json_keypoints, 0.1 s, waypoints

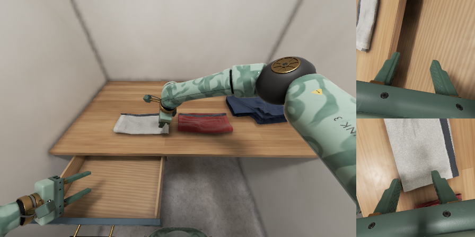R 573 84 897, 27 31 -91, 96 1 28, 54. L 303 340 846, 64 -40 -66, -72 0 -70, 54. Base. Head 0 46. Camera 166 0 1326, 70 0 -72, 0 -100 0
{"right": {"points": [540.6, 46.4, 1006.3, 537.4, 83.5, 886.4, 608.3, 83.9, 907.4]}, "left": {"points": [225.6, 387.5, 924.9, 276.3, 339.8, 820.4, 329.0, 339.9, 871.9]}, "base": [0.0, 0.0, 0.000], "head": [0.000, 0.799]}

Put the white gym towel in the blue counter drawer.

{"right": {"points": [546.3, 52.2, 992.5, 539.1, 85.5, 871.7, 610.6, 85.9, 890.1]}, "left": {"points": [355.7, 384.0, 962.1, 381.0, 340.3, 847.2, 444.2, 339.4, 885.1]}, "base": [-0.2, 0.0, 0.000], "head": [0.007, 0.800]}
